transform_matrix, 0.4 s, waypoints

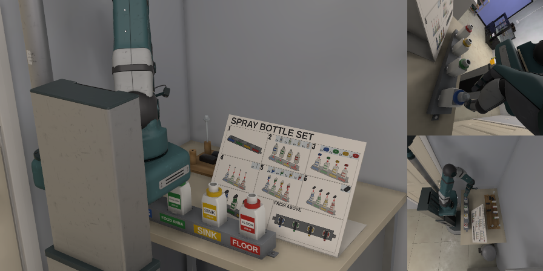R 254 156 196, -18 18 -97, -53 -85 -5, 14, tips 15 26 124, 15 67 126, 7 43 72. Base. Camera -944 -948 889, 74 56 -38, 59 -81 -4
matrix: 0.830 -0.526 -0.184 0.254 -0.498 -0.849 0.177 0.156 -0.249 -0.055 -0.967 0.196; gripper: 0.014; thumb: 0.015 0.026 0.124; index: 0.015 0.067 0.126; middle: 0.007 0.043 0.072
base: 0.000 0.000 0.000

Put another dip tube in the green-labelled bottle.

matrix: 0.943 -0.261 -0.208 0.341 -0.146 -0.884 0.444 0.174 -0.300 -0.388 -0.871 0.217; index: 0.016 0.068 0.126; middle: 0.007 0.043 0.073
